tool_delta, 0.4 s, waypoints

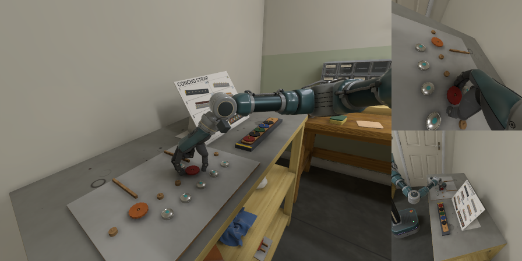R -40 330 490, -1 100 -1, -100 -1 -8, 56, tips 15 11 124, 24 82 125, 6 82 125, -10 40 66, -21 39 60. Base. Camera 352, -3 37 93, 100 9 0

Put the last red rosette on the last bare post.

R500500501500500500494t501504500i499495500m500495500r500500500l500500500
